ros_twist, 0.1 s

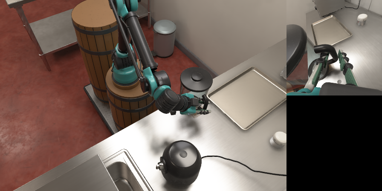R 807 64 128, 16 79 -59, 81 -45 -37, 29. Camera 1171 -491 1010, -52 31 -79, 54 84 -2

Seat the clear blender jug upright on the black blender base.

twist: {linear: {x: 0.002, y: 0.001, z: 0.070}, angular: {x: 0.00, y: 0.00, z: 0.00}}
gripper: {position: 0.025}
